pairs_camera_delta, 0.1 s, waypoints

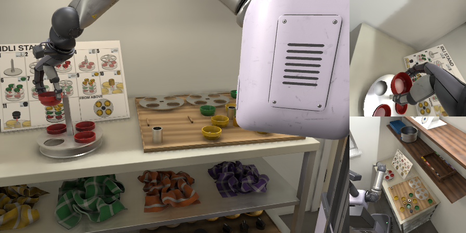R -325 -59 753, 1 93 35, -83 -18 52, 54, tips 13 6 105, 20 72 105, 5 73 106, -8 35 49. Base. Camera 384, 0 -94 -35

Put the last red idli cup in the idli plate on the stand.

position x=-12 y=+86 z=+34 rotation rx=+0.2 ry=-2.5 rz=-0.2 grip=-16 thumb thumb_x=+1 thumb_y=+8 thumb_z=+0 index index_x=+0 index_y=-5 index_z=+0 middle middle_x=+0 middle_y=-1 middle_z=+0 ring ring_x=+0 ring_y=+0 ring_z=+0 | base forward=+0 left=+0 turn_left=+0.0
